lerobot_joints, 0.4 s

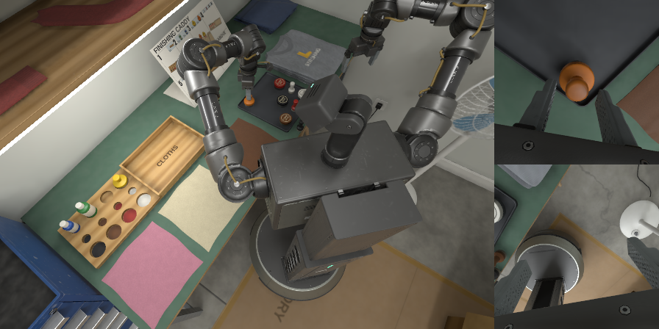R joints -47 144 61 104 -80 32 146, 513 -283 196, 0 0 -100, 10 -100 0, 110. L joints 115 11 -118 87 -70 26 -124, 579 145 79, -1 0 -100, -95 31 1, 46. Torso joints 587. Base. Camera -215 279 958, 45 -5 -89, -19 -98 -4
{"right_j1.pos": -47.0, "right_j2.pos": 143.5, "right_j3.pos": 61.3, "right_j4.pos": 103.9, "right_j5.pos": -80.2, "right_j6.pos": 32.2, "right_j7.pos": 146.3, "right_grip.pos": 100, "left_j1.pos": 115.5, "left_j2.pos": 11.4, "left_j3.pos": -117.5, "left_j4.pos": 86.9, "left_j5.pos": -70.4, "left_j6.pos": 25.5, "left_j7.pos": -124.3, "left_grip.pos": 41, "t1.pos": 587.3, "forward.pos": 0.0, "left.pos": 0.0, "turn_left.pos": 0.0}

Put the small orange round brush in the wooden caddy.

{"right_j1.pos": -47.0, "right_j2.pos": 143.4, "right_j3.pos": 61.3, "right_j4.pos": 104.0, "right_j5.pos": -80.2, "right_j6.pos": 32.2, "right_j7.pos": 146.3, "right_grip.pos": 100, "left_j1.pos": 112.9, "left_j2.pos": 12.1, "left_j3.pos": -117.9, "left_j4.pos": 87.7, "left_j5.pos": -68.7, "left_j6.pos": 22.4, "left_j7.pos": -123.3, "left_grip.pos": 42, "t1.pos": 587.3, "forward.pos": 0.0, "left.pos": 0.0, "turn_left.pos": 0.0}
